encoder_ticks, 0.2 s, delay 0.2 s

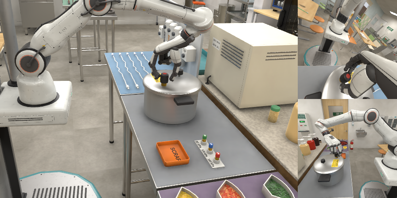R joints 3 42 62 -38 140 154, 609 5 222, 0 -2 -100, -86 50 -1, 46, tips 21 32 176, 34 100 178, 9 100 178, -14 57 93, -31 56 84. Torso joints 521. Base. Camera 333 -1186 735, 15 87 -46, 99 -15 5
2087,2527,2754,1617,3637,3800,46,21,32,176,34,100,178,9,100,178,-14,57,93,-31,56,84,521,0,0,2048

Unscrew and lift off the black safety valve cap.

2087,2528,2754,1623,3634,3797,43,21,34,176,34,97,178,9,96,178,-14,57,93,-30,56,84,521,0,0,2048
